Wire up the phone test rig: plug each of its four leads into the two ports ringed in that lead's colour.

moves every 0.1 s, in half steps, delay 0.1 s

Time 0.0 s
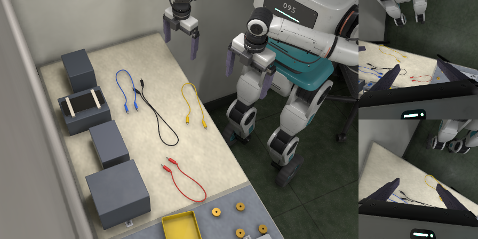C555 R504796546500600500574500432128e506693612 L557759470500600500574500432128e628701446

hold
B503500505
B510500517
B519501534
L500502496 B527501549
R500500496 L501502495 B533502560
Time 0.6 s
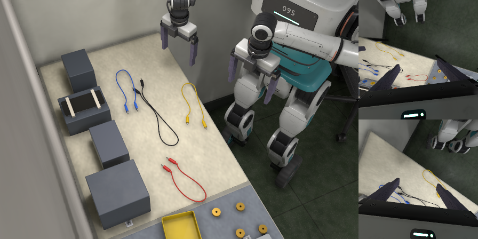C555 R502796534500600499578500438128e500693603 L560759461500600500578500438128e631701443

R501500497 B536502566
R501500497 B536502567
B534502563
B530502554
B523501541
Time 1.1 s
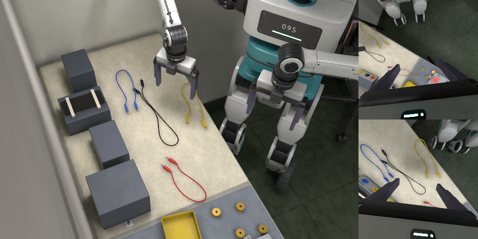C555 R500797490500600500591500458128e482693557 L575760433500600500591500459128e648701434

B514500526
R500500504
R499500505 L498498504 B501500493
B502500480
B504500468
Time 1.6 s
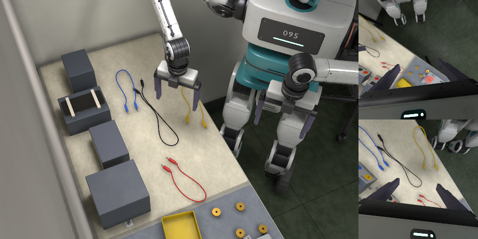C555 R500796481500600500593500462128e478693543 L576759427500600500593500462128e651701429

R498502501 L497502499 B506500457
R499500503 B508500447
B510500439
L497500499 B511499432
B512499427
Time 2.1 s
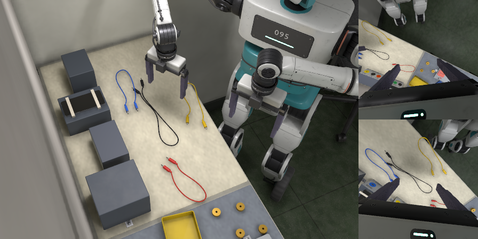C555 R491796497500600500584500446128e480693560 L556759431500600500584500446128e633701421

R499500503 B512499425
B511499424
B510499426
R500500500 B510500431
B510500437
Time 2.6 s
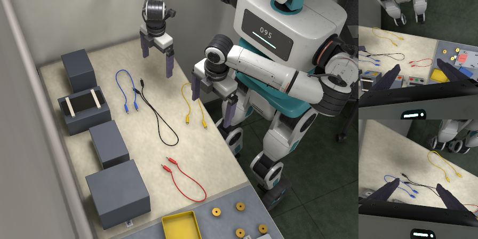C555 R482796526500600499565499424128e490694590 L525760444500600500566500424128e596701412

B509500445
B507499454
B505499465
B503500477
R501500497 L503500498 B501500490
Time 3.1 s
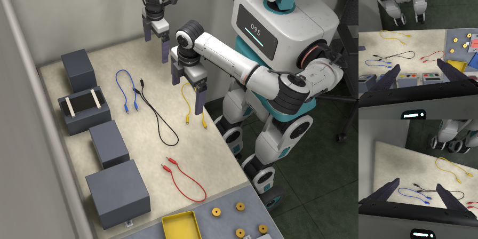C555 R480797545500600499551499414128e501693607 L508759456500600500551500414128e570701413

R500500496
hold
R500500500
hold
hold
L496520493504484502460
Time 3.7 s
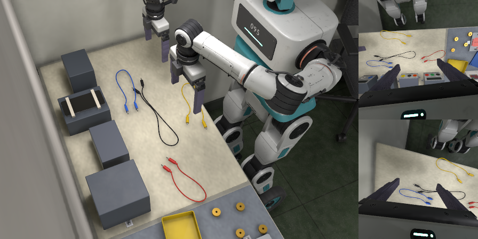C555 R481797545500600500550500413128e502693608 L508759457500600500550500414128e569701413

L492540486507466505460
L487558478508452507460
L483570475511442507460
L483574475514438508460
L482574473516438507460
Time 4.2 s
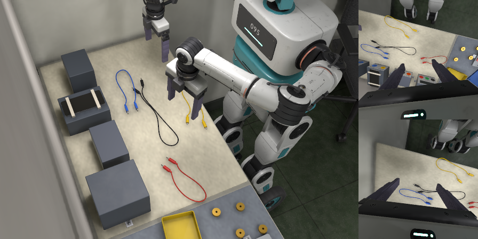C555 R481797545500600500550500413128e502693608 L505771452494600506576508436088e572707407

L482574473515438505460e522530474
L482572473516438504460e521530476
L482572473518438503461e521536476
L485574474520440502500e519542477
L482574473522440501500e518542480
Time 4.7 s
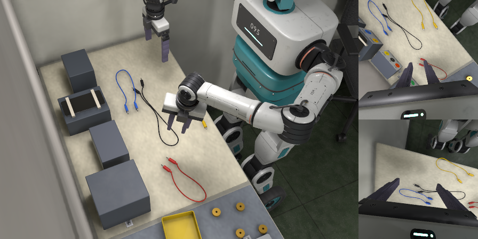C555 R481797545500600500550500413128e502693608 L501792445484598515598518492029e577716400

L482574473523440500500e518542483
L483572475523440500500
L482572473525440499500
L482572473526442497500
L485568474526446497500
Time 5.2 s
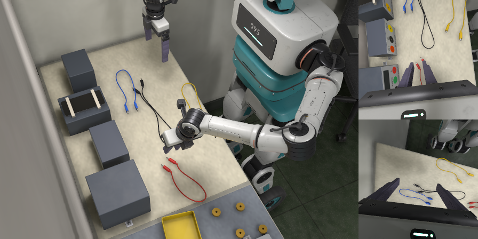C555 R481797545500600500550500413128e502693608 L496812438473593524586512550029e581729395

L489554481520458498500
L492536486513472499500
L494518494506486499500
L496504498
hold
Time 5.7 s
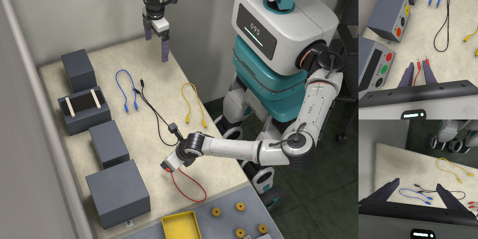C555 R481796545500600500550500413128e502693608 L493825433467590528564500577029e583737394

hold
hold
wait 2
L500518500500498500500
L502536499
L503542501
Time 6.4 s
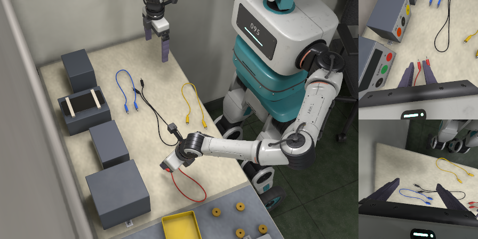C555 R481797545500600500550500413128e502693608 L493826433466590528564500577029e582738394

L500536500
L500532500
L498524501
L500514500
hold
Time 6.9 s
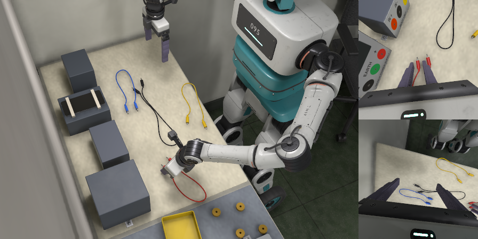C555 R481797545500600500550500413128e502693608 L493836433467590528564500577029e581743396

hold
L500500500500500500470
hold
hold
hold
hold
